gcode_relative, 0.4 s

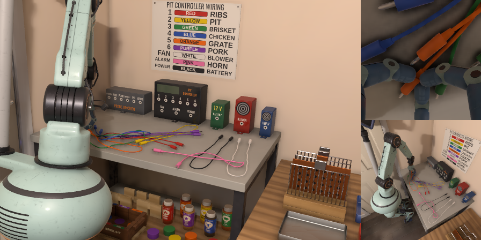R 298 223 1, -9 5 -99, -96 28 10, 6, tips 0 -15 131, 5 5 131, -8 6 131. Base. Camera -883 -749 529, 87 39 -30, 42 -91 4

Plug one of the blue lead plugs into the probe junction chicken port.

G91 G1 X-16.9 Y-3.8 Z25.7 A-0.4 B-0.6 C5.0 S0.0
